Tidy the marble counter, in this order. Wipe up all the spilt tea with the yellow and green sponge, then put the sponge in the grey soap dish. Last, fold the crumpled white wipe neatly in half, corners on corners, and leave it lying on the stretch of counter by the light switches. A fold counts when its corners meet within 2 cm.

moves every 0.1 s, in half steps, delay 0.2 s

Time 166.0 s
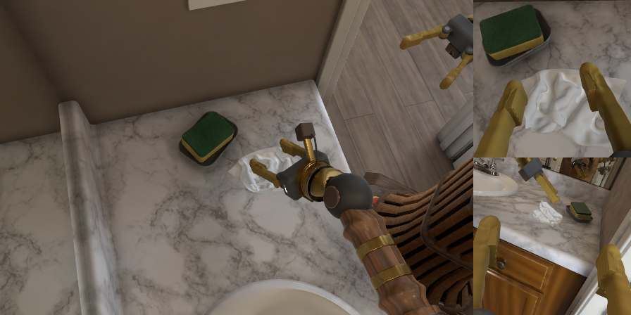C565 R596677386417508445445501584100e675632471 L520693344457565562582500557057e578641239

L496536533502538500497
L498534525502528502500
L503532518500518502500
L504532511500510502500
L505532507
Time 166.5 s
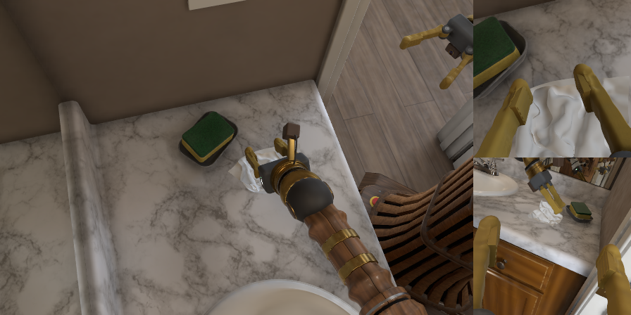C565 R596677386417508445445501584100e675632471 L518701351475565572595500533046e573640247

L505530503
L506528501
L506522501
L506516501
hold
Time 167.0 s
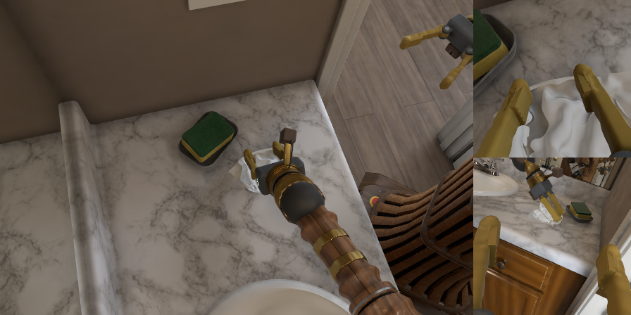C565 R596676386417508445445501584100e675632471 L518708352477564573596500530046e570643249

hold
hold
L506504497498500500490
L506504497498500500490
L506506497498500500490
L506506497498500498490
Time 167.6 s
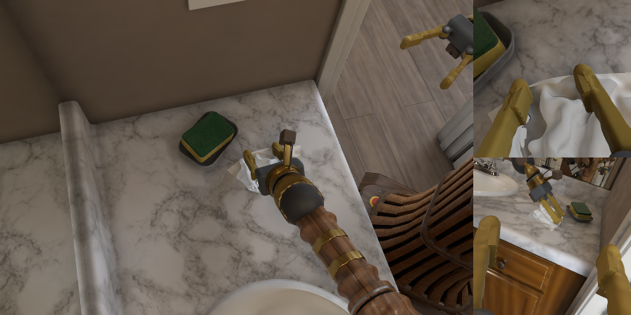C565 R596676386417508445445501584100e675632471 L518708353477564573596500530043e570644250

L506506497498500498490
L506506497498500500490
L506504499498500500495
hold
hold
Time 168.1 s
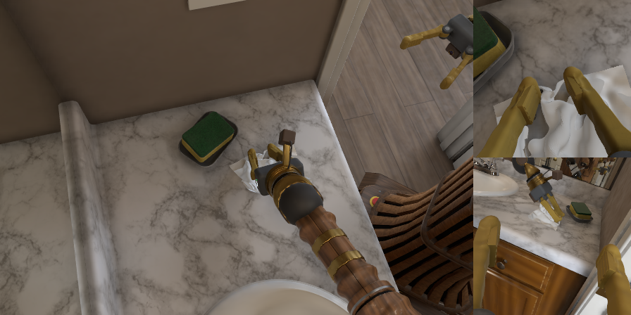C565 R596676386417508445445501584100e675632471 L518709353477564573596500529026e570644250

hold
L506504497500500500490
L506504497500500500490
L506504497500500500494
L508504497498500500494
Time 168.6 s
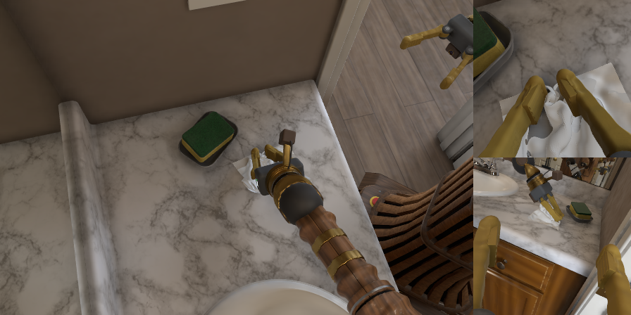C565 R596676386417508445445501584100e675632471 L518709353477564573596500529012e570644250

L508504497498500498494
hold
hold
hold
hold
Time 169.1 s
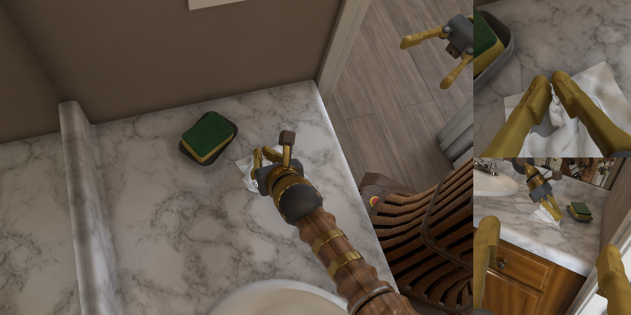C565 R596676386417508445445501584100e675632471 L518709353478564574596500529002e570644250

hold
hold
hold
hold
hold
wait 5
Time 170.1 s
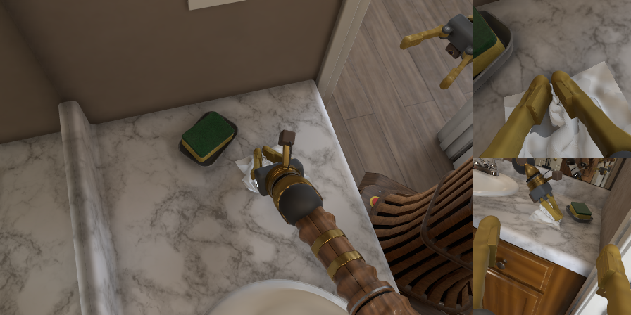C565 R596676386417508445445501584100e675632471 L518709353478564573596500529002e570644250

hold
hold
hold
hold
hold
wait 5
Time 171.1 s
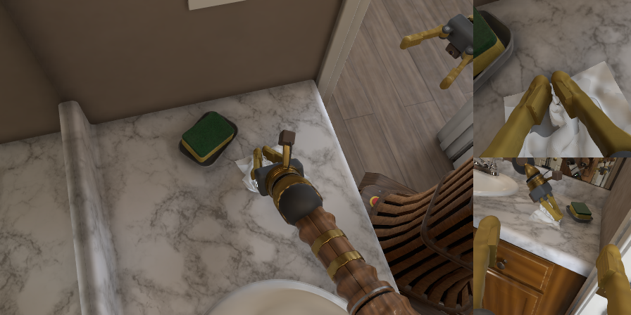C565 R596676386417508445445501584100e675632471 L518709353478564573596500529002e570644250

hold
hold
hold
hold
hold
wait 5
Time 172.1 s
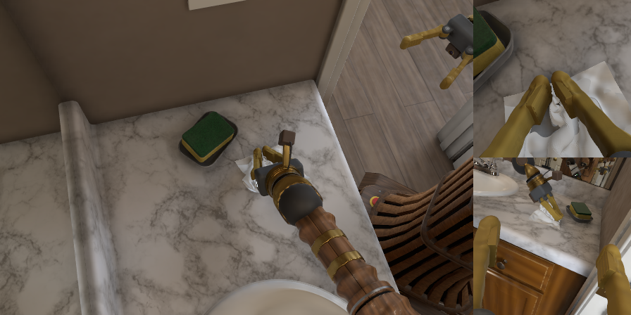C565 R596676386417508445445501584100e675632471 L518709353478564573596500529002e570644250

hold
hold
hold
hold
hold
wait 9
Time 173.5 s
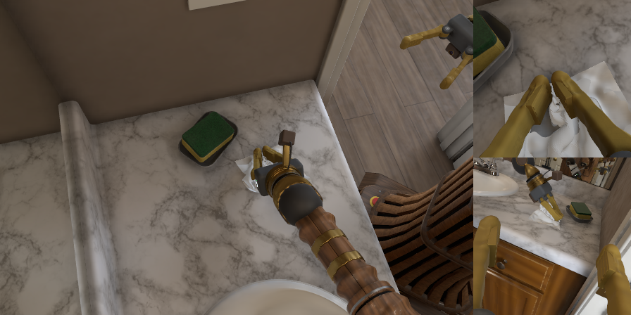C565 R596676386417508445445501584100e675632471 L518709353478564573596500529002e570644250

hold
hold
hold
hold
hold
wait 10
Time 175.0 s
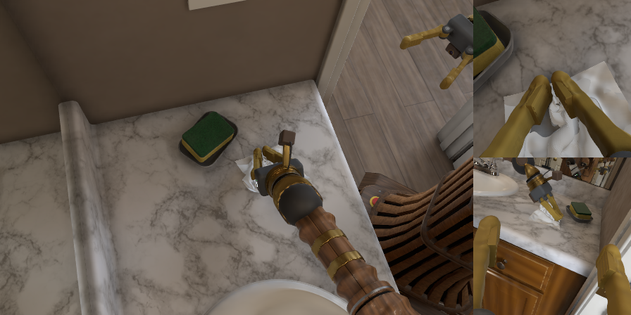C565 R596676386417508445445501584100e675632471 L518709353478564573596500529002e570644250

hold
hold
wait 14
L508498497498498500500
L507494495
L508488490
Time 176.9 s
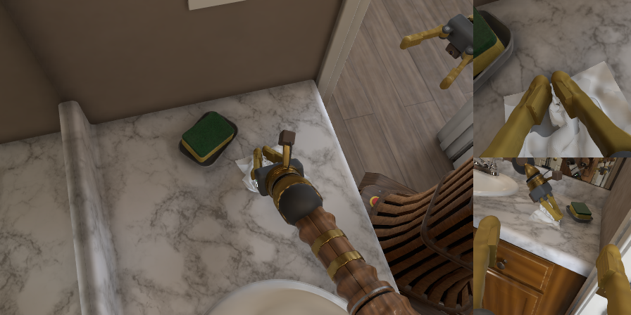C565 R596676386417508445445501584100e675632471 L518709353478564573596500529002e570644250

L509480484500496500500
L510476478500494500500
L513478473500490500500
L513484469498488500500
L514492467498486500500
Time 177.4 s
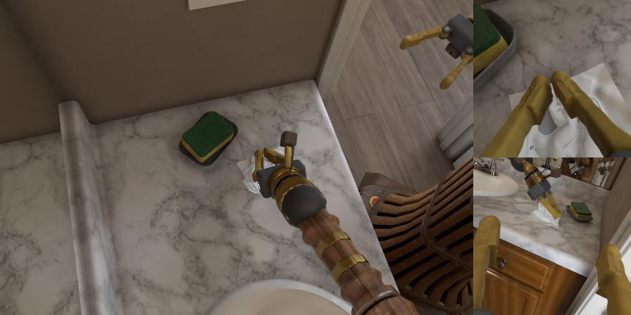C565 R596676386417508445445501584100e675632471 L519707350476564573595500531002e571643248

L515500469500486500500
L515506473500488500500
L512506479500490500500
L512506486
L511502492500496500500
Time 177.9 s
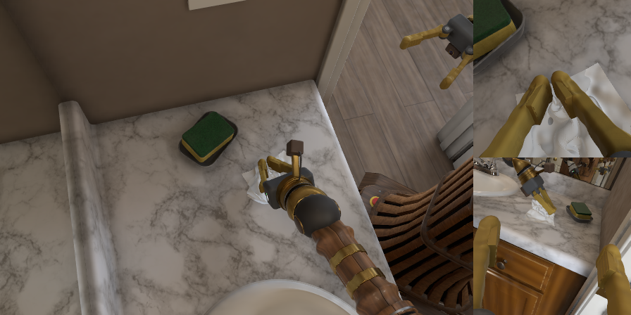C565 R596676386417508445445501584100e675632471 L520706344470564570592500540002e575642243

hold
hold
hold
L506500499
hold
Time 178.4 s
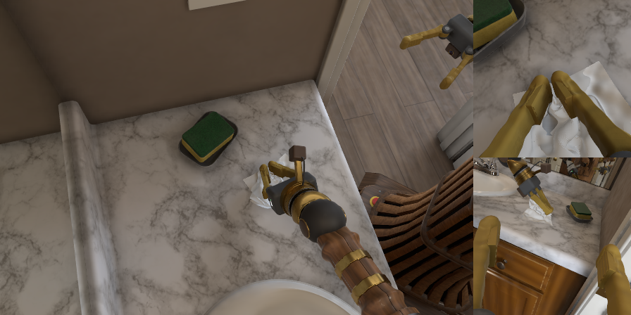C565 R596676386417508445445501584100e675632471 L521707343468564569591500542002e577642241

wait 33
L508492497
L509482494
L512468488
L513456483
L516450475
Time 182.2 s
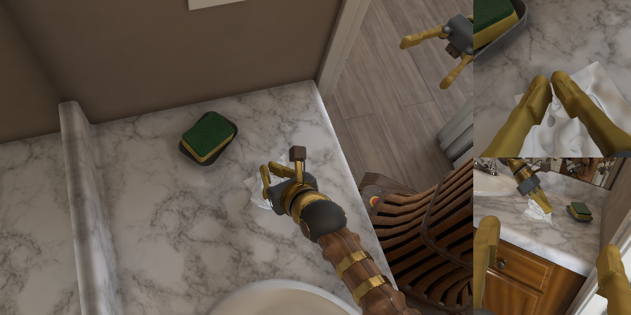C565 R596677386417508445445501584100e675632471 L521705342468564569591500542002e577642241

L519448470
L522450463
L527456458
L528462452
L529470448
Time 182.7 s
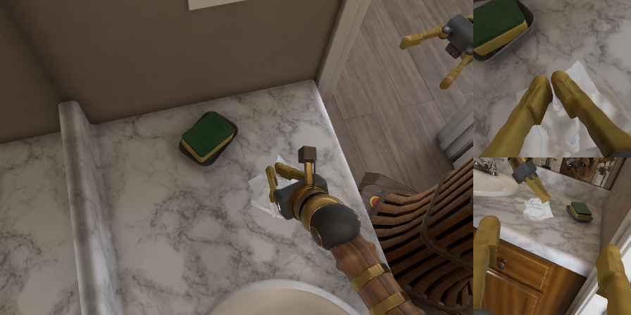C565 R596676386417508445445501584100e675632471 L523696337467564569591500542002e583644234

L531476446
L533486445500500500500
L531496446
L529508448
L525524457
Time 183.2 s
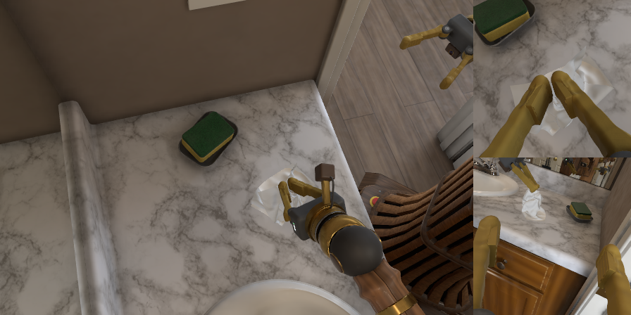C565 R596677386417508445445501584100e675632471 L528691326467564569590500543002e593652226

L518536468
L511546484
L504548497
L501540506
L500528510
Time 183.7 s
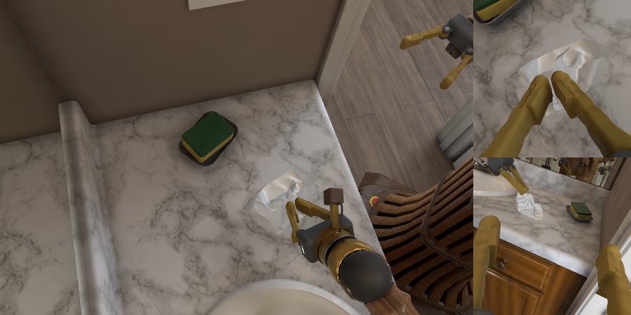C565 R596676386417508445445501584100e675632471 L531697319467564569590500543002e602659221

hold
L503506504
L504500499
hold
hold
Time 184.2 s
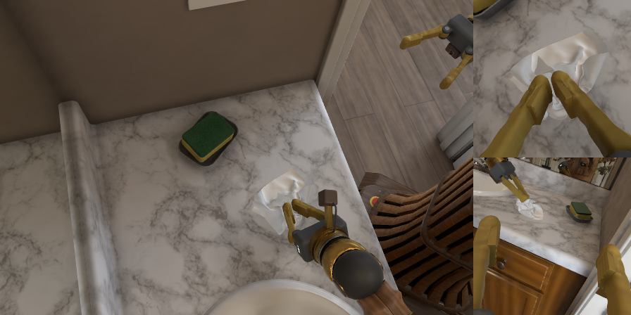C565 R596676386417508445445501584100e675632471 L531702321467564569590500543002e600658222

hold
hold
hold
L504496501
hold
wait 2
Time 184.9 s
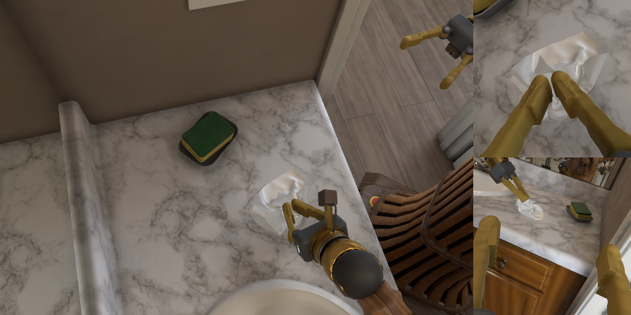C565 R596677386417508445445501584100e675632471 L531702321467564569590500543002e599658222

hold
L506498497
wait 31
L503496504500496500500
L498496509500494500500
L493494516500488500500
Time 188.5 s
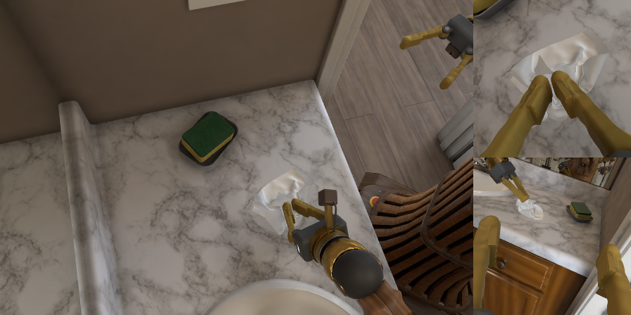C565 R596677386417508445445501584100e675632471 L531702321467564569590500543002e599658222

L488494521500482500500
L484496525500478500500
L483498528500476500500
L482502526500478500500
L484502523500478500500
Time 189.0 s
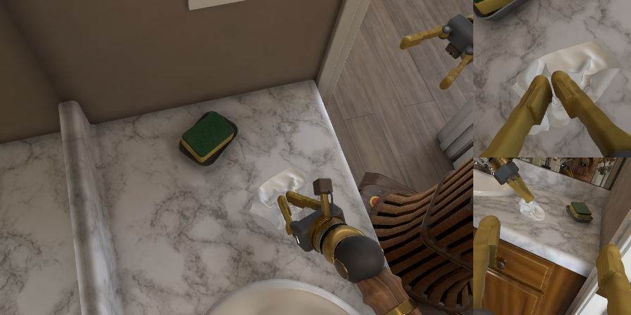C565 R596676386417508445445501584100e675632471 L528701325460564565585500552002e595655224

L487502519500482500500
L492502514502488500500
L497500507
hold
L502498498500498500500
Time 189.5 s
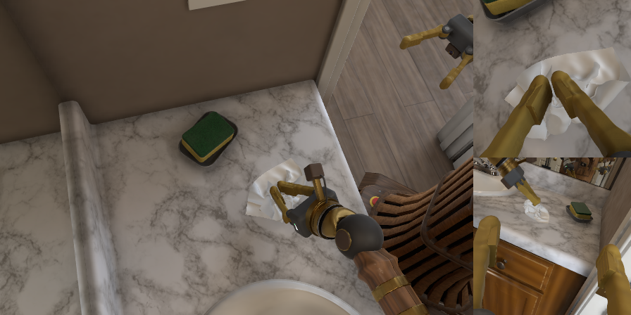C565 R596677386417508445445501584100e675632471 L525702330452565560578500563002e588649229

hold
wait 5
L503498495
L503500493
hold
hold
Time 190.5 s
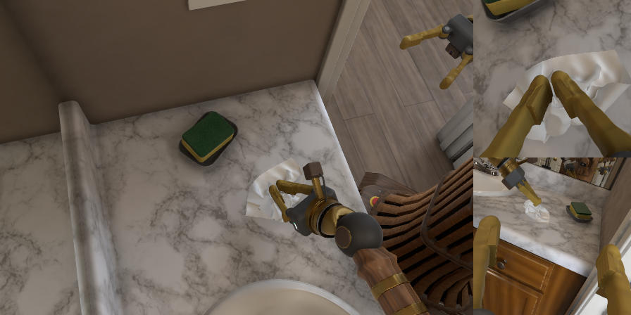C565 R596677386417508445445501584100e675632471 L524702330452564559577500563002e587648230

hold
L504498497
hold
hold
hold
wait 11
